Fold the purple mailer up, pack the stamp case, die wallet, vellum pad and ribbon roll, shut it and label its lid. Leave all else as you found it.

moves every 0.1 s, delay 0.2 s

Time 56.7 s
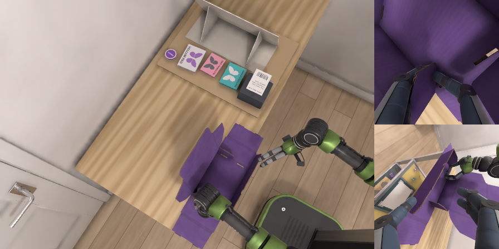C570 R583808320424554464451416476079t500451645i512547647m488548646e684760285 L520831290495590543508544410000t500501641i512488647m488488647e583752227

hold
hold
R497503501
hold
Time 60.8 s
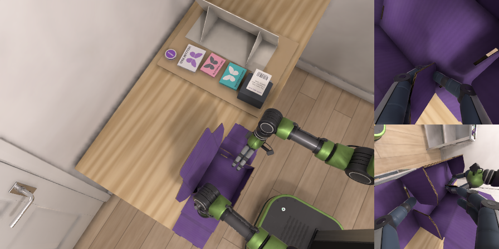C570 R558816323445554437465416459079t500451645i512547647m488548646e653760306 L520831290495590543508543410000t500501640i512488647m488488647e583752227

R531492493499536501500
R539493476499539501500
R538492469499539501500
R522494466499529501500
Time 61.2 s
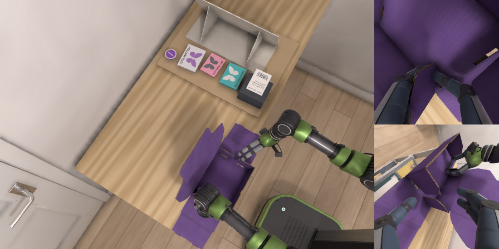C570 R566813327426554461453416474079t500451645i512547647m488548646e666762298 L520831290495590543508543410000t500501640i512488647m488488647e583753227

R502497465499518501500
R485499466
R477500469499504500500
R475499481500504499500
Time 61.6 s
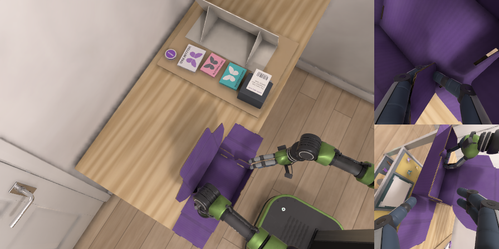C570 R573810316416553486448415491079t500451645i512547647m488548646e688760287 L520831290495590543508544410000t500501641i512488647m488488647e583752228

R476498494500506498500
R479497504500508497500
R483498508500508497500
R488499507500506497500
